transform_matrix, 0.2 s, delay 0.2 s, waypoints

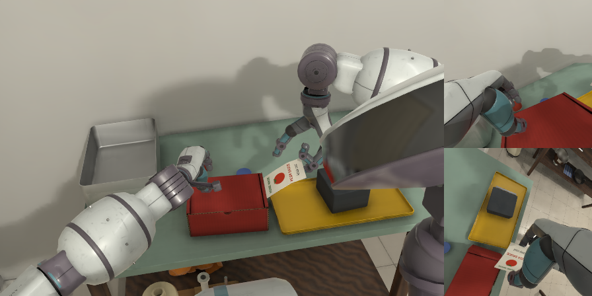R 697 -30 235, 5 63 -77, -29 -73 -62, 38, tips 21 18 153, 21 97 154, 9 55 92. L 801 181 134, 39 -27 -88, -90 8 -42, 40, tips 21 -27 154, 30 -88 154, 6 -88 155. Base. Camera -79 212 883, 80 -7 -60, -14 -99 -7
right matrix: 0.956 -0.287 0.053 0.697 -0.255 -0.734 0.630 -0.030 -0.142 -0.616 -0.775 0.235; gripper: 0.038; thumb: 0.021 0.018 0.153; index: 0.021 0.097 0.154; middle: 0.009 0.055 0.092
left matrix: -0.187 -0.903 0.388 0.801 -0.959 0.081 -0.273 0.181 0.215 -0.423 -0.880 0.134; gripper: 0.040; thumb: 0.021 -0.027 0.154; index: 0.030 -0.088 0.154; middle: 0.006 -0.088 0.155
base: 0.000 0.000 0.000

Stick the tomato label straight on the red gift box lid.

right matrix: 0.956 -0.291 0.048 0.711 -0.254 -0.730 0.634 -0.002 -0.149 -0.618 -0.772 0.235; gripper: 0.027; thumb: 0.021 0.030 0.153
left matrix: -0.187 -0.903 0.387 0.805 -0.959 0.081 -0.273 0.211 0.215 -0.422 -0.881 0.164; gripper: 0.041; thumb: 0.022 -0.028 0.154; index: 0.030 -0.087 0.154
